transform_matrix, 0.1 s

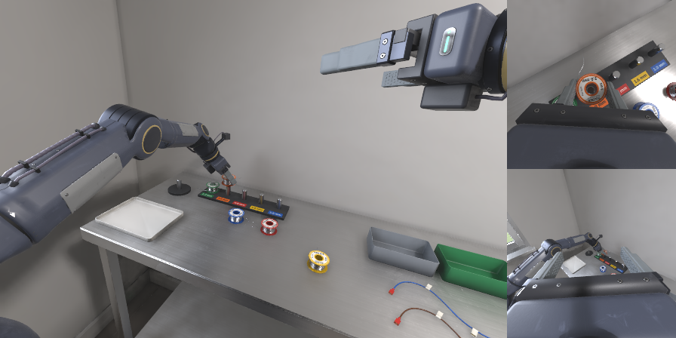R 344 -207 480, 70 70 -15, 69 -72 -8, 110. L 783 123 83, 44 -40 -81, -67 -75 0, 54. Camera 5 -155 468, 90 21 -38, 26 -96 8
right matrix: 0.162 0.693 0.702 0.344 0.051 -0.717 0.696 -0.207 0.985 -0.077 -0.152 0.480; gripper: 0.110
left matrix: 0.604 -0.667 0.436 0.783 -0.537 -0.745 -0.395 0.123 0.589 0.004 -0.808 0.083; gripper: 0.054

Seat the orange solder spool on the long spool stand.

right matrix: 0.161 0.693 0.702 0.344 0.052 -0.717 0.696 -0.207 0.986 -0.076 -0.151 0.480
left matrix: 0.608 -0.667 0.432 0.783 -0.540 -0.745 -0.390 0.123 0.582 0.004 -0.813 0.073; gripper: 0.044
